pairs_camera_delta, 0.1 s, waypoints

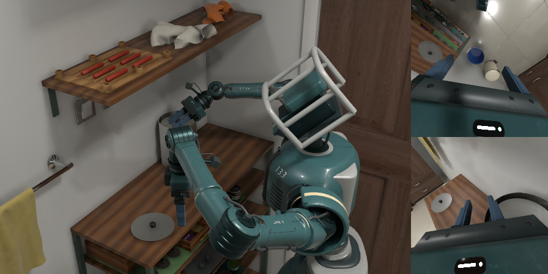R -122 -51 1986, -79 61 -6, -41 -45 79, 36. L -57 185 1369, 2 86 50, -7 50 -86, 110. Base. Camera 1176, -2 -86 -50

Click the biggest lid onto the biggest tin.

R: position x=-13 y=+72 z=-69 rotation rx=+4.7 ry=+0.7 rz=-10.8 | L: position x=-1 y=-1 z=+0 | base forward=+0 left=+0 turn_left=+0.0
